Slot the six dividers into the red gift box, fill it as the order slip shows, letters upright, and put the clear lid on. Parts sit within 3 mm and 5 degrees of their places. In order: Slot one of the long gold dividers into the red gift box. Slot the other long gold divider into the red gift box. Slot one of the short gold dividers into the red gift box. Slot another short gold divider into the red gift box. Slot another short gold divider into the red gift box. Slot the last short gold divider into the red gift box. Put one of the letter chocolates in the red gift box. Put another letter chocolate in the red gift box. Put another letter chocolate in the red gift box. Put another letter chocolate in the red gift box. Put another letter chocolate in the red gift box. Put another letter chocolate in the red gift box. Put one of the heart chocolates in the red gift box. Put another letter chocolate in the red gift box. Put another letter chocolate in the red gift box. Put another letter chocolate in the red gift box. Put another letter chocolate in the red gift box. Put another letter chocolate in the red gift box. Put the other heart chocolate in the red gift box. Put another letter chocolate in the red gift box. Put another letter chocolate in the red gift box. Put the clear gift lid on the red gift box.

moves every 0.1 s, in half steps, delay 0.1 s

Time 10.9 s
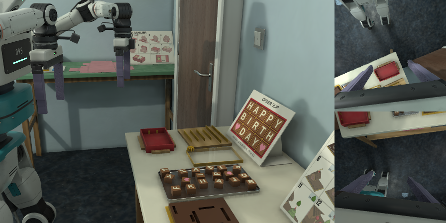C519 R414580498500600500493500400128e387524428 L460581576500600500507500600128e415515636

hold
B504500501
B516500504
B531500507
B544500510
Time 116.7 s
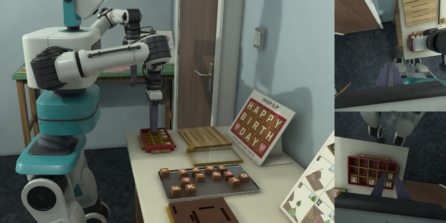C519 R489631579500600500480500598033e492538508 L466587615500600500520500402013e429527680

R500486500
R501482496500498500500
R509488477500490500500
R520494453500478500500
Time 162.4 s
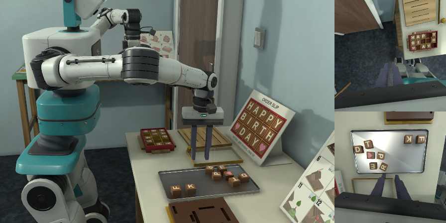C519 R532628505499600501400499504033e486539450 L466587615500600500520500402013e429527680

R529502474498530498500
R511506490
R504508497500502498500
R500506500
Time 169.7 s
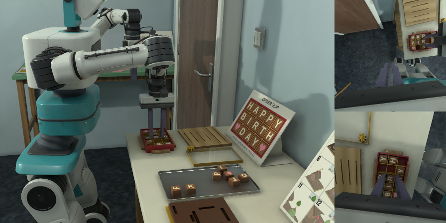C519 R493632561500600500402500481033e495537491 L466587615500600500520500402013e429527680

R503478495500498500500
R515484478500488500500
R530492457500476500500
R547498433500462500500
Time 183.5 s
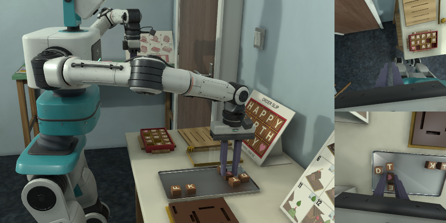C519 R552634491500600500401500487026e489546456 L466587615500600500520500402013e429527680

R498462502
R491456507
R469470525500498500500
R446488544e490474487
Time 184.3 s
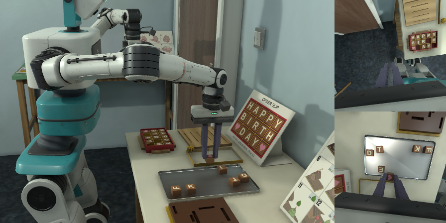C519 R532625507501600500401501485026e486536452 L466587615500600500520500402013e429527680

R400500581
R400500581500496502500e513482537
R400500581e514478544
R400500581500498502500
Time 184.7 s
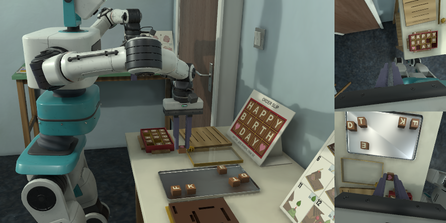C519 R510625525500600500402500482026e488531460 L466587615500600500520500402013e429527680

R404502578500498502500
R413500571
R438502549502498502500
R465504527
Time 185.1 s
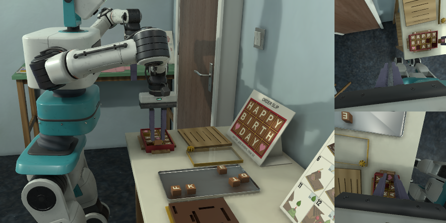C519 R492625540500600499402500481026e491530471 L466587615500600500520500402013e429527680

R486506512
R499508504
R502506500
R500504500
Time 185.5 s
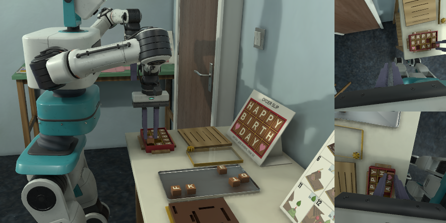C519 R487626544500600500402500480026e492531474 L466587615500600500520500402013e429527680

R500504500
hold
hold
hold
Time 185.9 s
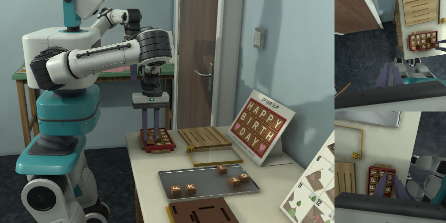C519 R487627544499600500402500480026e493531474 L466587615500600500520500402013e429527680

R500502498
R500508498500498500500
R500516500
R502520500
R502518500
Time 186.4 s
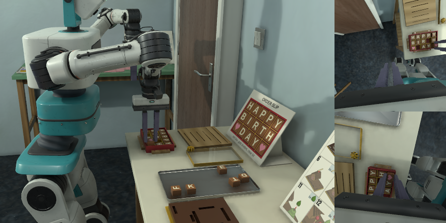C519 R487629544499600500402499480026e493532474 L466587615500600500520500402013e429527680

R500512500500500498507
hold
R500500500500500500500
hold
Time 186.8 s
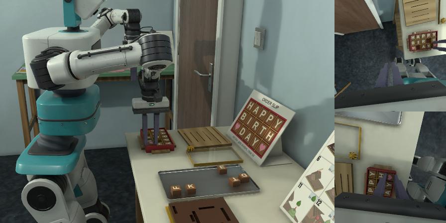C519 R487632544500600500402500479026e493534475 L466587615500600500520500402013e429527680

R500500500
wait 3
R500496500
R500490500
R502486498
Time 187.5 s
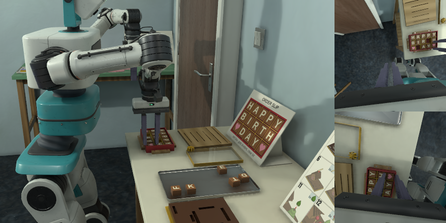C519 R487631544500600500402500480033e493533475 L466587615500600500520500402013e429527680

R505484493500504500500
R523488479500514500500
R545494459500526500500
R568498440500540500500e484496446
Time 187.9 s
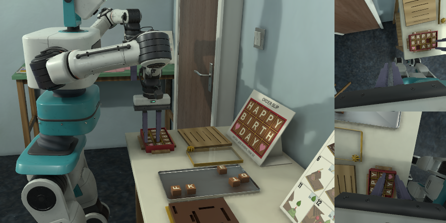C519 R491628540500600500401500487033e492532469 L466587615500600500520500402013e429527680

R584500426500550500500e481500440
R590500419500554500500e480504440
R591502417498554500500
R591500417498554500500
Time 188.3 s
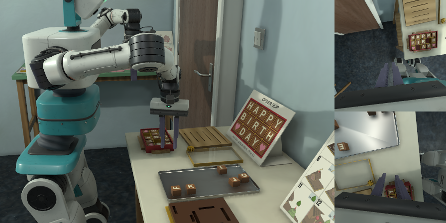C519 R507628526500600501402500520033e488532459 L466587615500600500520500402013e429527680

R590500419500554500500
R590500419500554498500
R592500419498554498500
R592500419498554498500
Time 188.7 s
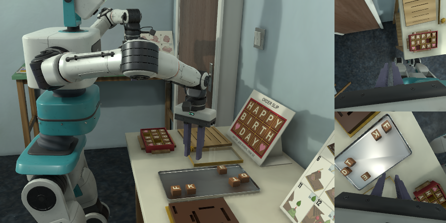C519 R530628505499600501422499563033e485536450 L466587615500600500520500402013e429527680

R592500419500554498500
R588500421500552498500
R579502428498546498500
R554502454498532498500
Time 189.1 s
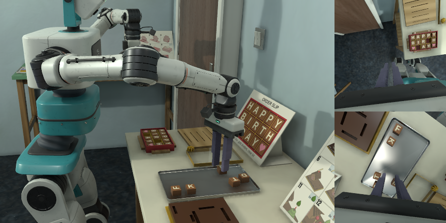C519 R549628487499600501454499589033e487541452 L466587615500600500520500402013e429527680

R529502476500518498500
R515504490
R506508497
R500508502
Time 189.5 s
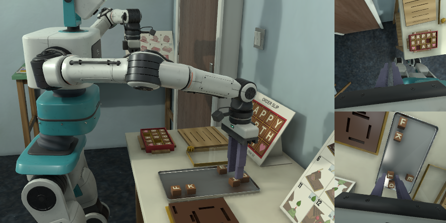C519 R555629482500600501465499594033e488542454 L466587615500600500520500402013e429527680

hold
R500502500
hold
hold
hold
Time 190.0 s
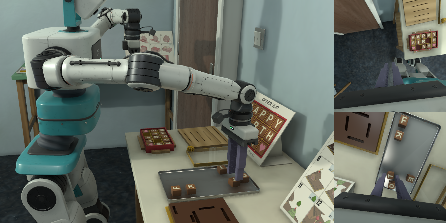C519 R555630482500600500465500594033e488543454 L466587615500600500520500402013e429527680

R500502500
R500506502
R500514502e503500506
R500518500
R500514500500502500500
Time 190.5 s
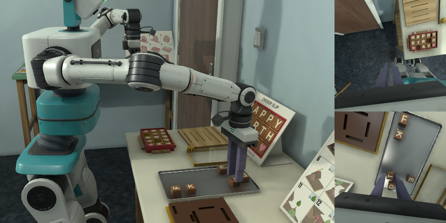C519 R555632482500600500465500594033e488543454 L466587615500600500520500402013e429526680

R500508500
R500504500
hold
hold
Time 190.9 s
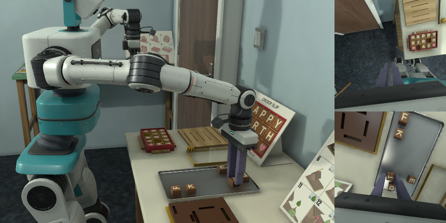C519 R555634482500600500465500594033e489544455 L466587615500600500520500402013e429526680

R500500500500500500497
hold
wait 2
R500500500500500500497
hold
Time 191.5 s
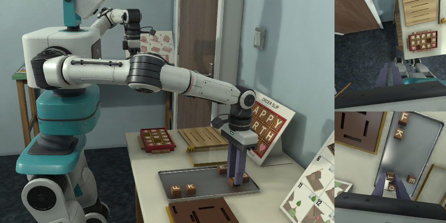C519 R555634482500600500465500594028e489544455 L466587615500600500520500402013e429526680

R500500500500500500497
hold
R500500500500500500497
hold
R500500500500500500497
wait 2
R500488500500500500497
R500476500
R498464502500498500500
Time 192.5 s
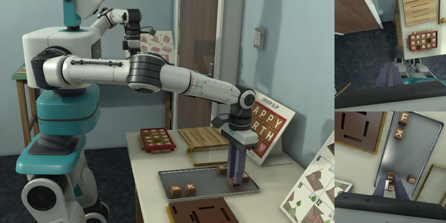C519 R555633482500600500465500594026e489544455 L466587615500600500520500402013e429526680

R495458507500496500500
R477470525500486500500
R456488549500472500500
R437496571500458500500
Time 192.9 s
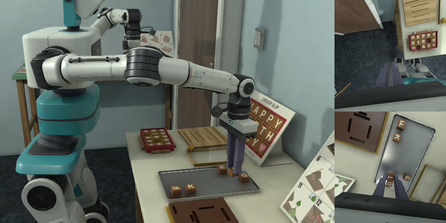C519 R553625485500600500460500592026e487539453 L466587615500600500520500402013e429526680

R425498587500450502500
R420500594500448502500
R419500596500446500500e505480520
R418500594500446500500e508480527
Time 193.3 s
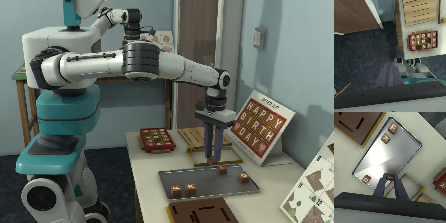C519 R535625506501600500427500568026e486534454 L466587615500600500520500402013e429527680

R418500594500446502500e513488537
R419500596500448502500
R419500596500448502500
R416500595500446502500
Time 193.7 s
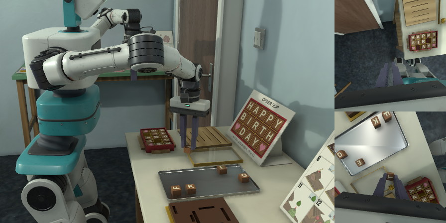C519 R519625524501600499407501537026e489532461 L466587615500600500520500402013e429527680

R418500592502446502500
R422500590502450502500
R429502583500454502500e512500573
R451502557500468500500e506496556
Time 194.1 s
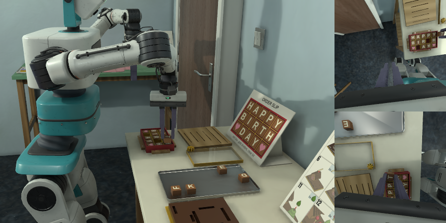C519 R501625545500600500400500497026e493532475 L466587615500600500520500402013e429527680

R474504532502484500500
R490506514502494502500
R498506502
R502506500
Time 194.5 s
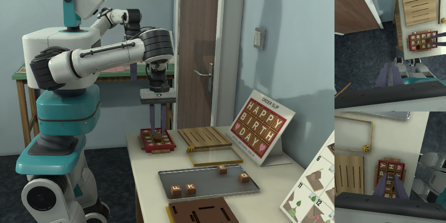C519 R494626554500600500402500481026e494532484 L466587615500600500520500402013e429527680

R500506500
hold
hold
hold
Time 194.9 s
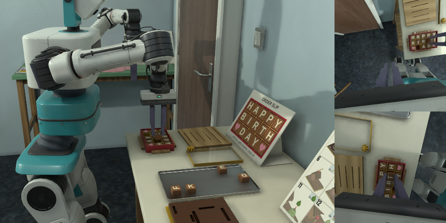C519 R494627554500600500402500481026e494532484 L466587615500600500520500402013e429527680

R500504500500498500500
R500510500
R500520500
R500526500
R500520500
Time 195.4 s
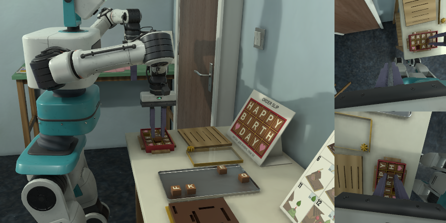C519 R494629554500600500402500480026e494534484 L466587615500600500520500402013e429527680

R500512500500500500507
hold
hold
hold
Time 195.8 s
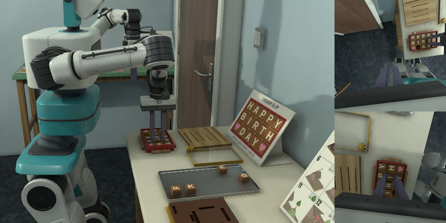C519 R494633554500600500402499480026e495536485 L466587615500600500520500402013e429527680

hold
hold
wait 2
R500494500
R500488500
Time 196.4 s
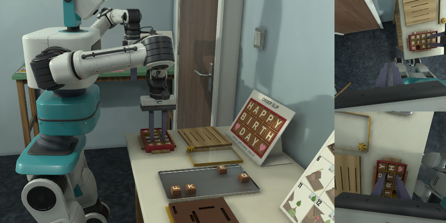C519 R494632554500600500402500480033e495535485 L466587615500600500520500402013e429527680

R502482500
R507478495
R527484474
R550494453500498500500
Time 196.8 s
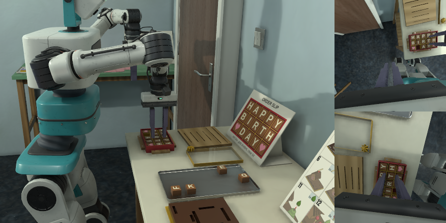C519 R495628553500600500402500480033e494534483 L466587615500600500520500402013e429527680

R573500431
R588502419500498500500
R591500415500496500500
R593500414e487506447
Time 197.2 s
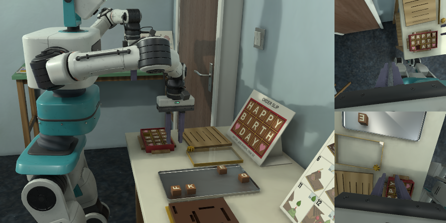C519 R512628537499600500402499478033e493535470 L466587615500600500520500402013e429527680

R593500414500498498500e488506459
R593500414500496498500
R593502412
R593500414498498498500
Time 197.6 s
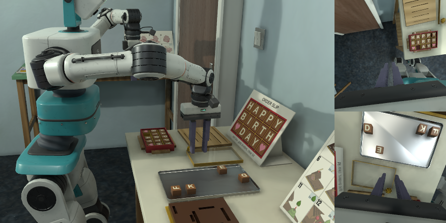C519 R533628517499600501403500476033e490538460 L466587615500600500520500402013e429527680

R591500417498496498500
R591500417
R589500417500496498500
R583500426
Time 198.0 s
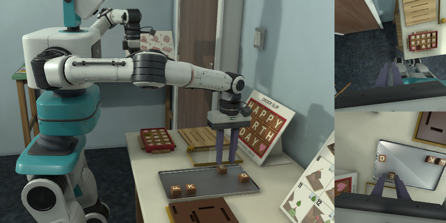C519 R555628496499600501404500473033e491544461 L466587615500600500520500402013e429527680

R558502450
R533504475
R515506492
R504508499
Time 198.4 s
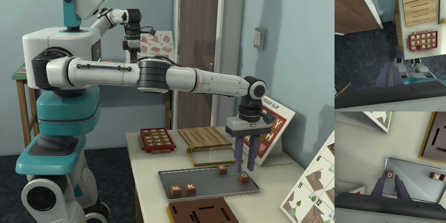C519 R564629488500600501404500473033e493549466 L466587615500600500520500402013e429527680

R502506500
R500504500
hold
hold
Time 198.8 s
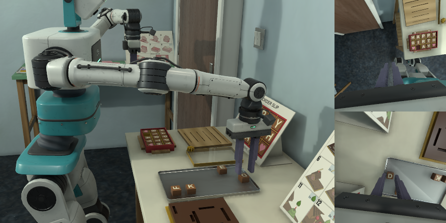C519 R564630488500600500404500473033e493549466 L466587615500600500520500402013e429527680

hold
R500504502500498500500
R500508502
R500512502
R500516500
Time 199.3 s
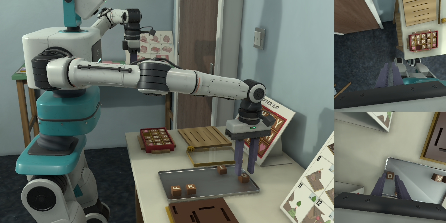C519 R564631488500600500404500472033e493550466 L466587615500600500520500402013e429527680

R500516500
R500510500
hold
hold
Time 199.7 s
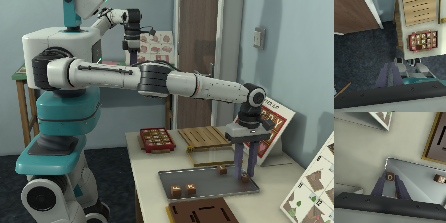C519 R564634488500600500404500472033e493551467 L466587615500600500520500402013e429527680

R500500500500500500497
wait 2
R500500502500500500497
hold
R500500500500500500497
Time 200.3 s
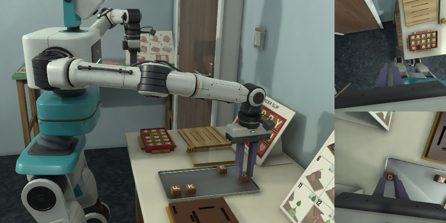C519 R564634488500600500404500472027e493551467 L466587615500600500520500402013e429527680

hold
R500500500500500500497
hold
R500500500500500500497
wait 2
R500490500
R500478500
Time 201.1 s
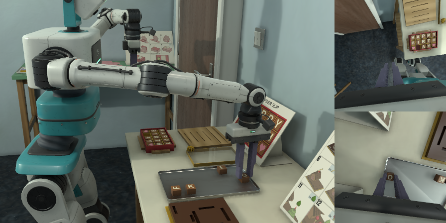C519 R564634488500600500404500472026e493551467 L466587615500600500520500402013e429527680

R498464500
R495458505500498500500
R480468519500490502500
R461486536500480502500
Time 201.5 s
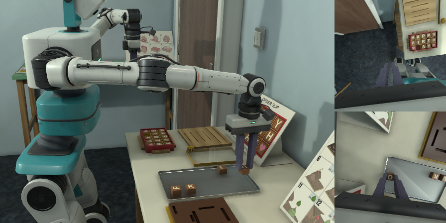C519 R563626489500600500404500470026e493547465 L466587615500600500520500402013e429527680

R442496559500468500500e488472471
R423500573500460500500e488470475
R415500583500456500500
R415500585500456502500
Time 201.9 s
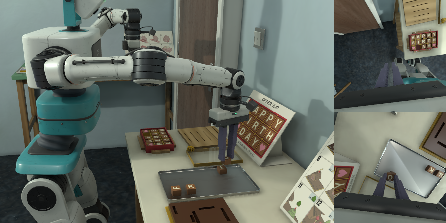C519 R549625503500600500415500447026e490541460 L466587615500600500520500402013e429526680

R415500585500456502500
R413500585500456502500
R413500583500456502500
R415500583502456502500
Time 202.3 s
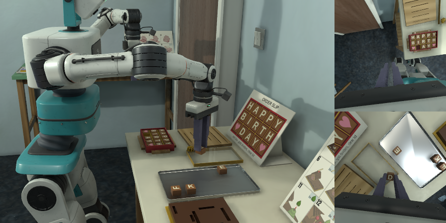C519 R530625522500600499438500421026e490538460 L466587615500600500520500402013e429527680

R415500585502456502500e510488539
R415500585500456502500
R415500583500456500500
R415500583500456500500
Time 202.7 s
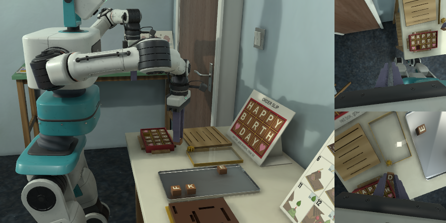C519 R508625543501600500473500404026e493536473 L466587615500600500520500402013e429527680

R415500583500456502500
R417500582500456502500
R420500578500458502500
R427502571502462502500
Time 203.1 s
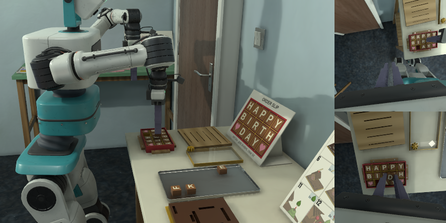C519 R490625561500600499506499400026e495536490 L466587615500600500520500402013e429527680

R450502549502474500500
R473502526500486500500
R491506509
R498508502
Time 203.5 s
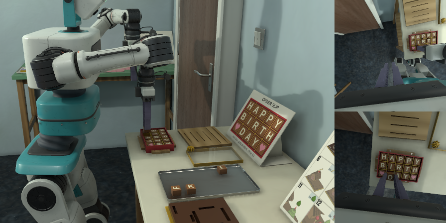C519 R482625569500600499520499402026e494537498 L466587615500600500520500402013e429527680

R500508500
R500506500502500500500
hold
hold
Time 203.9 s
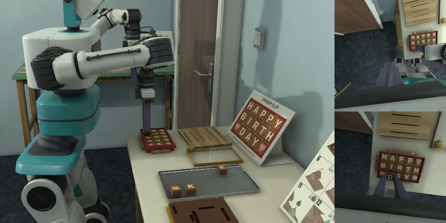C519 R482627569500600500520500402026e495538498 L466587615500600500520500402013e429527680

hold
R500504500
R500510500500498500500
R500518500
R500524500e499506510
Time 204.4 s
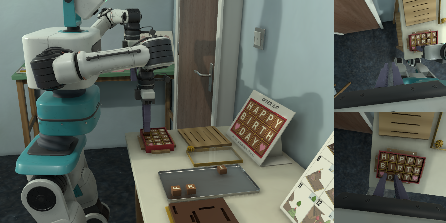C519 R482628569500600500520500402026e495539498 L466587615500600500520500402013e429527680

R500520500
R500512500500500500507
R500506500
hold
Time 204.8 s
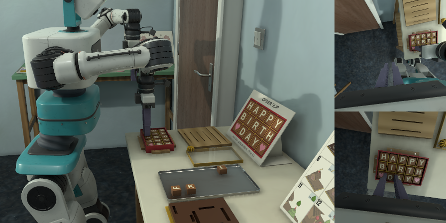C519 R482632569500600500520500402026e495540499 L466587615500600500520500402013e429527680

hold
R500500500
hold
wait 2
R500490500
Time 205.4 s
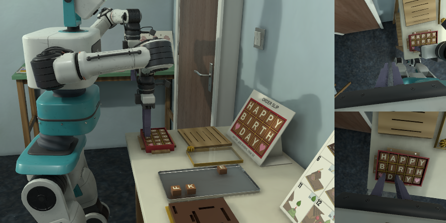C519 R482632569500600500520500402033e495540499 L466587615500600500520500402013e429527680

R500478500
R500464500
R502456500500504500504
R513468492500520500500
